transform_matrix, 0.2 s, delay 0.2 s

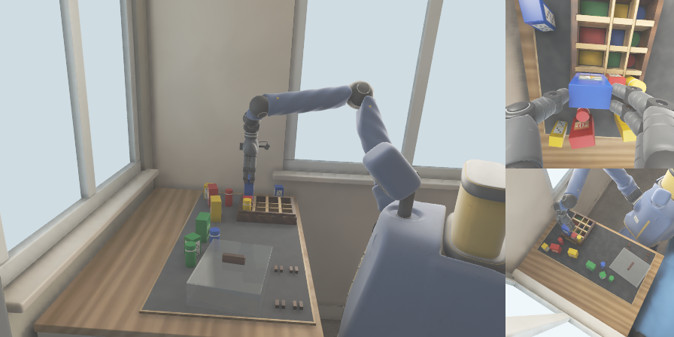R 733 -254 166, 0 0 -100, -47 88 0, 65, tips 0 -44 176, 15 44 178, -15 44 178. Base. Camera -16 1051 672, 47 -83 -30, -86 -50 4
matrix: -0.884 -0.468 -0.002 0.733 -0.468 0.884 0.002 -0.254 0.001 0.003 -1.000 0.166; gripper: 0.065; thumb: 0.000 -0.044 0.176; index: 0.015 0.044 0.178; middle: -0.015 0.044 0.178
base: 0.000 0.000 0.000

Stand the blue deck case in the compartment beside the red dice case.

matrix: -0.884 -0.467 -0.003 0.734 -0.467 0.884 0.002 -0.254 0.002 0.003 -1.000 0.158; gripper: 0.050; thumb: 0.000 -0.030 0.174; index: 0.015 0.032 0.176; middle: -0.015 0.032 0.176
